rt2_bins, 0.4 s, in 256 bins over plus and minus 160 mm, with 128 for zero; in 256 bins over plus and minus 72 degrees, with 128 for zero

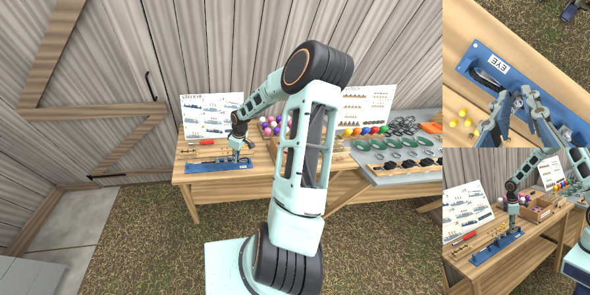R 511 -16 82, 1 0 -100, -79 62 -1, 18. Base. Camera -1 125 725, 68 -8 -73, -12 -99 0

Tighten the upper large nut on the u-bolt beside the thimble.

0 127 129 128 128 128 92 238 128 128 128
